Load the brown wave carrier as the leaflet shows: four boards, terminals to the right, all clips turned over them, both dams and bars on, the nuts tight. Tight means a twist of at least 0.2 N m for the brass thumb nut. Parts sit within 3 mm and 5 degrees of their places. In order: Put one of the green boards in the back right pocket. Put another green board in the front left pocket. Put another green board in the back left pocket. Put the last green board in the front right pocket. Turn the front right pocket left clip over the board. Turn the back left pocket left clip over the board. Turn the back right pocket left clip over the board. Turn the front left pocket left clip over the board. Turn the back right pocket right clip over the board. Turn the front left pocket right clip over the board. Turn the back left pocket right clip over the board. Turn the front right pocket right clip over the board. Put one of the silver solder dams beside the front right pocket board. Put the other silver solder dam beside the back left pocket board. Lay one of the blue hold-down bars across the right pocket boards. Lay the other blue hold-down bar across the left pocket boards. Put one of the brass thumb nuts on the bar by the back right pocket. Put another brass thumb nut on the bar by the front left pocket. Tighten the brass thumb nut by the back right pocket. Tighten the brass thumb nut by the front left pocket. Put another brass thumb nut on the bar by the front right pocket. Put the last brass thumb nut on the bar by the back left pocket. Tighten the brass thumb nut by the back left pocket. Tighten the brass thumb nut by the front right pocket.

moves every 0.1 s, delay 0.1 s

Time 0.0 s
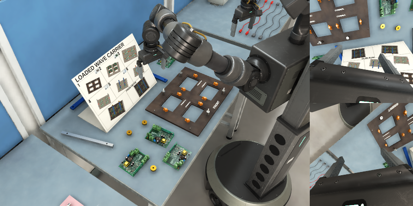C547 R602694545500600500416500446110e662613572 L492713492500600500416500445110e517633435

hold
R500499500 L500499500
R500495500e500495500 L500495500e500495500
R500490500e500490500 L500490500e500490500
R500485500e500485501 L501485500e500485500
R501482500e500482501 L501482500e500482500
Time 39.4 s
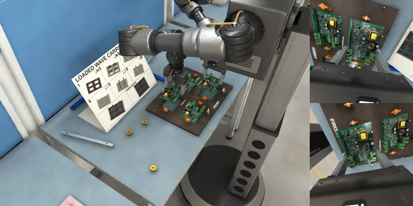C547 R570746515500600500417500556079e533659560 L519746497500600500418500557079e474652465

hold
R501514500 L500514499
R501527500500501500500 L500528498
R501531500 L500532498
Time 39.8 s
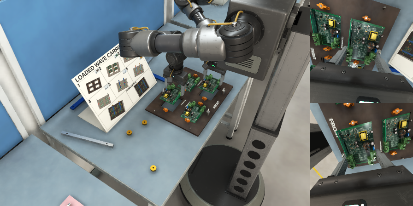C547 R570752515501600500418501557079e536664562 L520752497500600500418501557079e475657464

R500524500 L500524500e505515498
R500517500 L500517500
R500511500 L500511500
R500507500 L500507500
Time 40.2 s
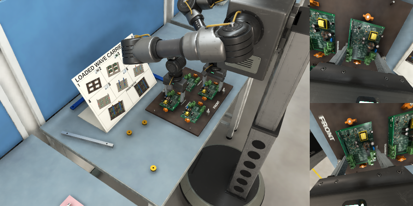C547 R570759515501600500418500557079e539670565 L519760497500600500418500557079e477662463

R500506500 L500506500
R500504500 L500504500
hold
R501501500 L500501500
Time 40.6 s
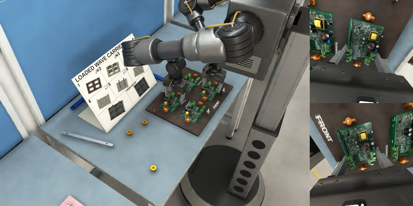C547 R570761515501600500418501557079e540671566 L519762497500600500418500557079e477663463

hold
hold
hold
R500500500500500500510 L500500500500500500510
R500500500500500500508 L500500500500500500508
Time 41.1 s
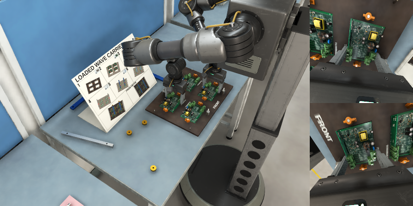C547 R570761515500600500418501557079e540671566 L519762497500600500418500557079e477663463

hold
R500499500
hold
hold
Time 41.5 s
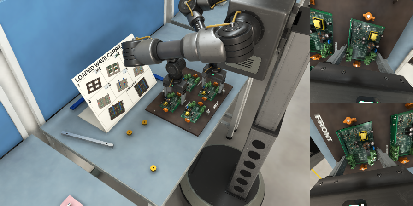C547 R570761515500600500418501557087e540671566 L519762497500600500418500557087e477663463

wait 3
R500490500 L500489500
R500479500500501500500 L500478499500501500500
R499468498500505500500e483473486 L499466498500505500500
R497465495500512500500 L498464494500512500500
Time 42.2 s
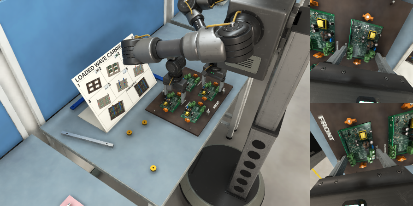C547 R570756516500600500418501558087e537666563 L519756497500600500418500558087e475658463

R493472488500526500500 L493471489500526500500
R490485482501540500500 L490485483500540500500e489479489
R488494479501548500500 L488494480500548500500
R487498479500550500460 L487498479500549500460
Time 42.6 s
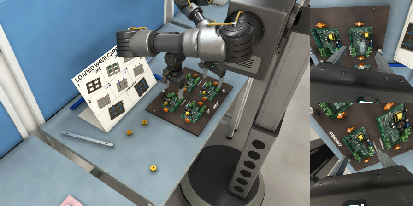C547 R567746510500600500448500586087e532658555 L516746492500600500449500586087e471649460

R487501479500550500460 L488501479500550500460
R488503479500549500460 L488502480500549500460
R489504480500547500460 L489504481500547500460e494495482
R490505482500543500460 L489505482500543500460
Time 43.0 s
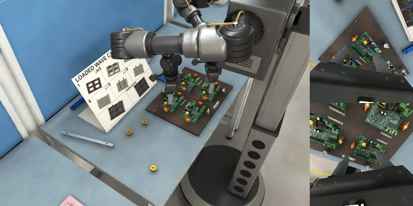C547 R562747502500600500515500599063e532660550 L511747483500600500515500599062e468647451

R492506486500534500468 L492507486500534500470
R494507490500524500500 L494507490500525500500
R497505495500513500500 L498505495500514500500
hold
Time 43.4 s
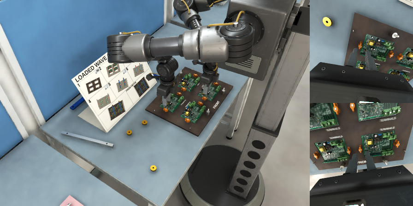C547 R558749496500600500555500583024e533663548 L508749478500600500556500583024e466647446

hold
hold
L500500500
R500507500 L500507499
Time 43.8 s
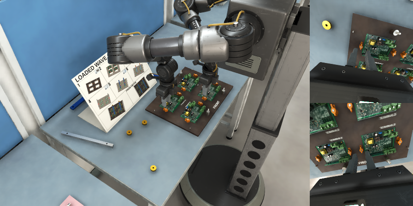C547 R559750497500600500557500582024e533663548 L508749478500600500557500582024e466647446

R500519500 L499520499
R501525500 L500527499
R501523501500500501500 L500524500
R500517500 L500516501e504517494
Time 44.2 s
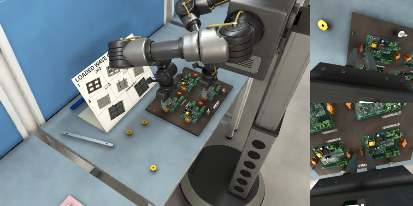C547 R559757496500600500557500582024e535669548 L508757478500600500557500582024e468654445

R500511500 L500511500e503515492
R500506500 L500506499e503511493
L500503500
R500501500
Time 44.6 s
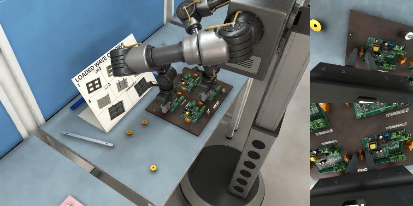C547 R559761497500600500557500582024e537671549 L508761478500600500557500582024e469659442

hold
R500500500500500500476 L500499500500500500476
hold
hold
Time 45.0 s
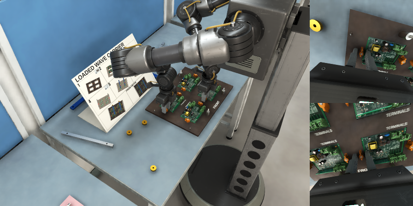C547 R559761497500600500557500582020e537671549 L508761478500600500557500582024e469659442

L500500500
hold
hold
R500500500500512500500e500500501 L500500500500511500500
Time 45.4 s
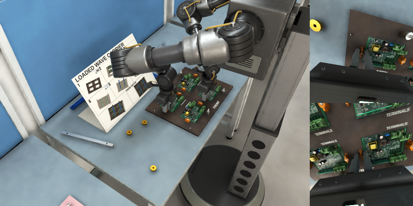C547 R559761496500600500557500582013e537671549 L508761478500600500557500582013e469659442

R500500500500533500500 L500500500500533500500
R500500500500551500500 L500500500500550500500
R500500500499557500500e506510505 L500500500500557500500e500500500
R500500500499558500500e500500501 L500500500500558500500
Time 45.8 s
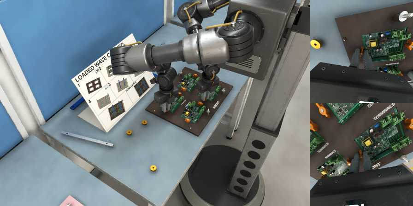C547 R559761496500600500593500537013e538674550 L508761478500600500593500537013e469657444

R500500500500559500500 L500500500500559500500e500502498
R501500500500556500500e501501501 L500500500500556500500
R501500500500553500500e498497499 L500500500500553500500e500499501
R501500500500542500500 L500500500500543500500
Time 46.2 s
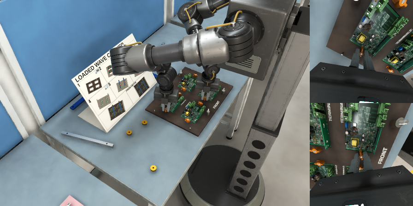C547 R559761496500600500592500460013e538673550 L508761478500600500592500460013e469657444

R501500500500530500500 L500500500500530500500
R501500500500517500510 L500500500500517500510e500502498
R501500500499508500500
L500500500500502500500
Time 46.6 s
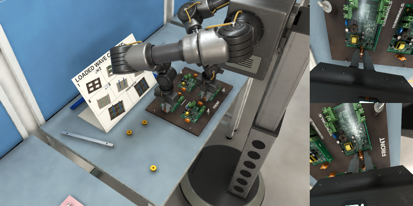C547 R559761496500600500576500435023e539674551 L508761478500600500576500435014e469657444

R500499500500500500500
hold
hold
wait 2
R500490500e494490497 L500489500
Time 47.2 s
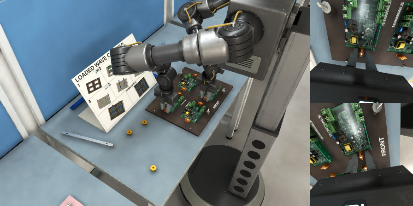C547 R559761496500600500576500435023e539674551 L508761478500600500576500435023e469657444

R499478501500499500500e486476494 L501477500500499500500
R496466503500492500500e480461493 L504465498501493500500
R492464507500483500500e482459500 L509463493500484500500
R484474512500469500500 L516474487500469499500
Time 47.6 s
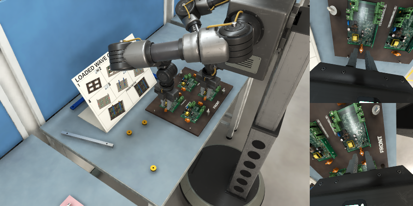C547 R558751497499600500580500440023e532661549 L509751477500600501580500440023e466649444

R478489517500458500500 L523489483500457499500
R474498520500451500500 L526499481500450499500
R473500520500449500500 L526501481499449499500e505512507
R473501520500448501500 L527501481499449499500e506512512
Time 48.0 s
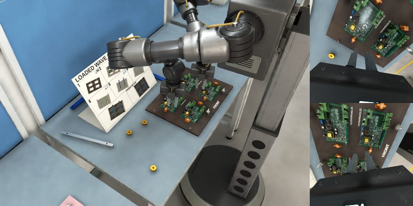C547 R549747504500600500600500495023e531654558 L518746470501600501600499495023e467652445

R474500518500449501500 L528500482500449500500e508513519
R474500517500451500500 L528500483500451501500
R475500515500455500500e498481508 L526501486499455501500
R481505512500464500500e499489504 L521505489498464500500
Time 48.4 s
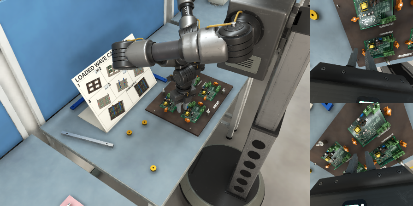C547 R538747511500600499580500560023e531647565 L529747463500600501580499560023e472658454

R486509508501474500500 L514509492499474500500
R493508504500486500500 L507508495499485500500
R497503500
hold
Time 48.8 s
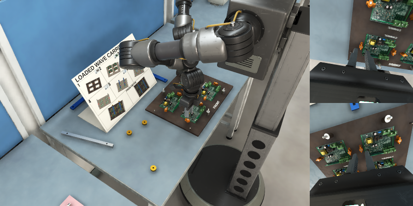C547 R533749514500600500557500582023e531646565 L534749460500600500557500582023e475662458

hold
hold
hold
R500513500e506519503 L500514499
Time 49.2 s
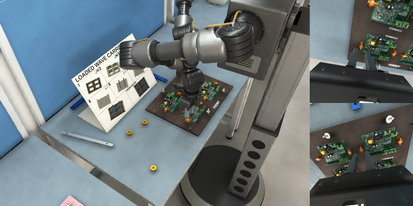C547 R533749514500600499557500582023e531646565 L534749460500600500557500582023e475662458

R500524500e509530503 L500526499
R501528500e509530501 L500528499
R499520500 L500520500e502519476
R500513500 L500513500e503517477
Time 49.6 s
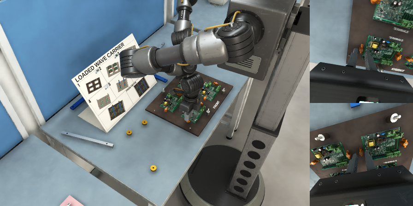C547 R533758514500600500557500582023e534656566 L534758460500600499557500582023e475670449

R501509500 L500509499e502513481
L500505500
hold
hold
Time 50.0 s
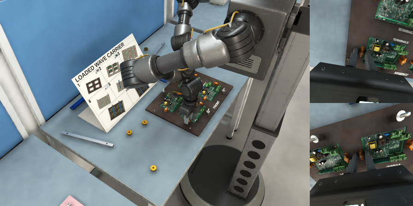C547 R533761514500600500557500582023e534658566 L534761460500600500557500582023e476673444

R500500500500500500477 L500499500500499500477
R500500500
hold
hold
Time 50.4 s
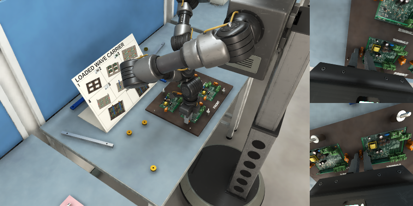C547 R533761514500600500557500582013e534658566 L534761460500600500556500583013e476673444

R500500500500503500500 L500500500500504500500
R500500500500522500500 L500500500500523500500
R500500500500543500500 L500500500500543500500
R500500500500555500500 L500500500500555500500
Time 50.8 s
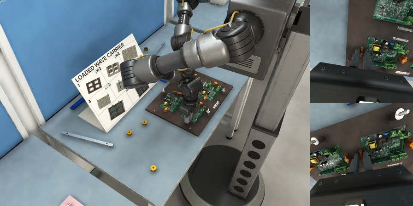C547 R533761514500600500572500569013e536661567 L534761460500600500572500569013e476673445

R500500500500557500500e508515506 L501500500500557500500e499497503
R500500500500558500500 L501500500500558500500
R500500500500558500500 L501500500500558500500
R500500500500555500500e507513504 L501500500500555500500e500504496
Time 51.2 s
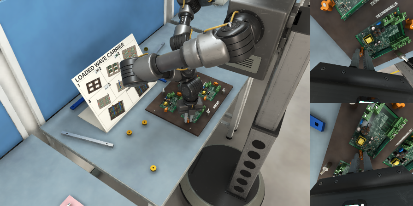C547 R533761514500600500600500496013e540667569 L534761460500600500600500497013e476672446

R500500500500549500500e500501501 L501500500500549500500
R500500500500536500500 L501500500500536500500
R501500500500523500510 L501500500500523500510
R501500500500511500500 L501500500500512500500
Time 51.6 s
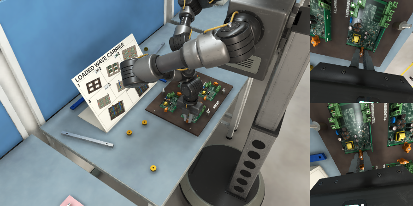C547 R533761514500600500580500440013e540668569 L534761460500600500580500441013e476673446

hold
R500500500500501500500 L500500500
R500500500
hold
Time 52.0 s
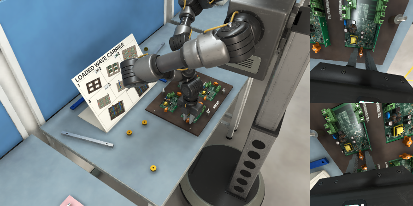C547 R533761514500600500576500435023e540669569 L534761460500600500576500435023e476673445

hold
R500489500e495489501 L500489500
R501477501500498500500e488474501 L501476501500501500500
R502465504500493500500e484460503 L503464505500506500500e497472539
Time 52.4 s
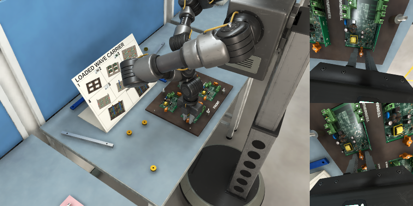C547 R533758514500600500576500435023e538664570 L534759460500600500576500435023e476670449

R506461509500485500500e483451505 L506460509500513500500e502463555
R512469517500470500500e490457512 L511469517500526500500e512462565
R518482525500457500500e499471519 L517482524499537500500e521472563
R521493530500449499500e506484525 L520492529499544500500e526486550
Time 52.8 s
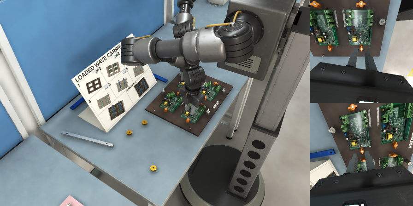C547 R536745519499600500592501460023e534648574 L537745465500600501557501418023e480657472

R520498530500449500500e509490525 L521497530499545500500e523496536
R520502528500449500500e511494525 L520501529500545500500e522501528
R519504528500449500500 L519504528500545500500e521502525
R518506527501451500500 L519507527500543500500e518504521
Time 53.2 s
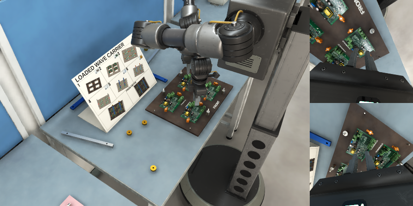C547 R545745531499600500595501530023e539645585 L545744477500600500497500400023e489656485

R518508526500454500500 L518509527500540500500
R514510520500463500500e519514524 L515510521501531500500
R510511515500474499500e519518520 L510510515501522500500
R505508508501486500500 L505507507500512500500
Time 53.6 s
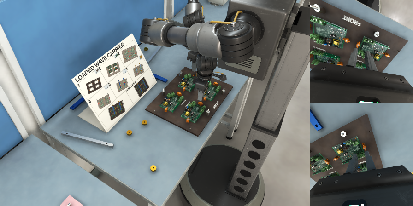C547 R551748540500600500563501578023e546649594 L552748486500600500449500414023e495659490

hold
R500500499
L499500499
hold
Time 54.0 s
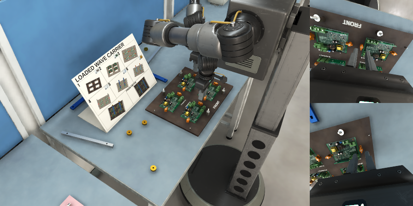C547 R552750541500600500557500582023e546650595 L553749487500600500443500418023e496659491

R500506500 L500507501
R500518500499500499500 L500520501
R500525499 L499527500
R500523499 L499524499
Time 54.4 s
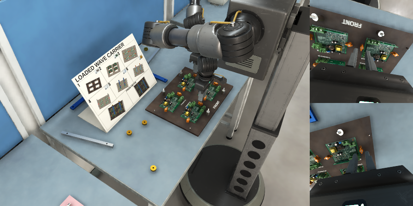C547 R552754541500600500557500582023e548655595 L553754488500600500443499418023e496664488

R500517499 L499517499
R501511500e507512501 L501511500
R500506500e506509502 L501506500
R500503500
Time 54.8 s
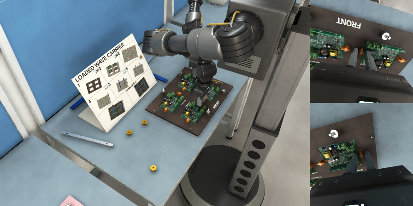C547 R552760541501600500557500582023e551660595 L552761488500600500443500418023e496668485

hold
hold
R500499500500500500477 L500500500500500499477
hold
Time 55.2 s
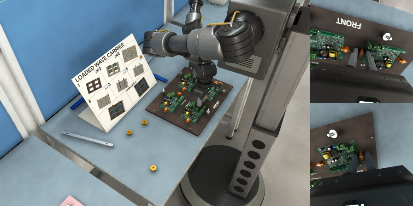C547 R552761541500600499557500582023e551660595 L552761488500600500443500418023e495669484

hold
R500500500
hold
hold
R500500500500488501500 L500500500500488500500
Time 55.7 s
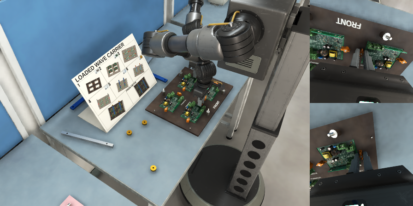C547 R552761541500600499557500582012e551660595 L552761488500600500443500418013e495669484

R500500500500467501500e502503500 L500500500500467500500
R500500500500450500500 L500500500500450501500
R500500500500443500500 L500500501500443501500
R500500500500442500500e501502500 L500500501500441500500
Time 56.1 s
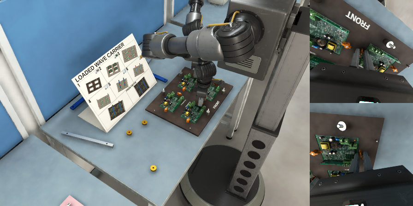C547 R552761541500600500511500599012e551660595 L552761487500600500489500401013e495671482

R500500499500441501500 L500500501500441500500
R500500499500444501500 L500500501500444500500e500504496
R500500499500448500500e500500500 L500500501500448500500e501495504
R500500499500457500500e505506503 L500500501501457500500
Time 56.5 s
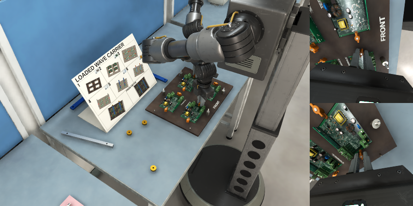C547 R552761541500600500437500578013e551660595 L552761487500600500563499423013e495673480

R500500499499469500500 L500500501501469500500
R500500499499483500510 L500500501500483500510
R500500499500493500500 L500500501500493500500
hold
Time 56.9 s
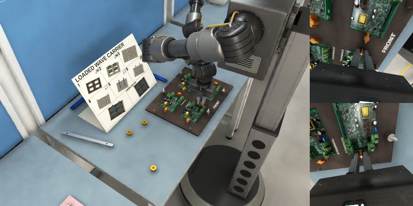C547 R552761541500600500413500549013e551661595 L552761488500600500588499452022e495673480

hold
R501500500
hold
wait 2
R500489500 L500489500
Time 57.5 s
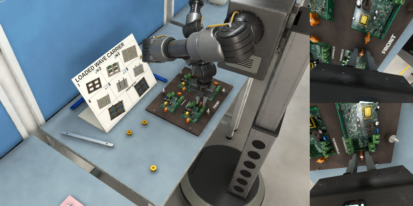C547 R552761541500600500412500548023e551661595 L552761488500600500588500452023e495673480

R500478500500501500500 L499477500500499500500e500475518
R503466499499508500500 L497465501500494500500e498460525
R509465498499517499500 L492464502500487500500e494460518
R515475496499532499500 L486474504501476500500
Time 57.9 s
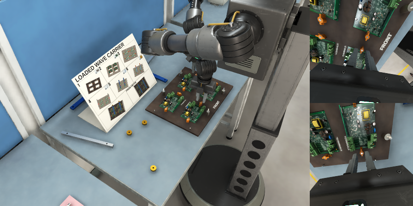C547 R553751541500600499416500554023e549653597 L551751488500600500590500457023e493661487

R521489492498544498500 L479489507501466500500
R525498487498550499500 L473498511501459499500
R527500483499551499500e492513482 L470500517500455499500
R529500480500550499500 L470500520500454499500
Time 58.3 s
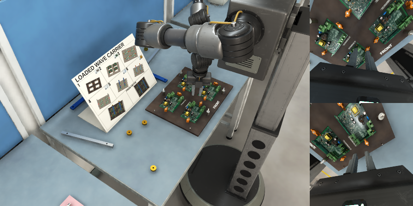C547 R561747537500600496461503592023e548656594 L543746492501600502600499504023e485656480

R528500478501548499500 L472500521500456499500
R527500477502547499500e474511449 L475500521499457500500
R524501477502545499500e470502438 L477500522499459500500
R519504481502537499500e477502447 L482504518499467500500
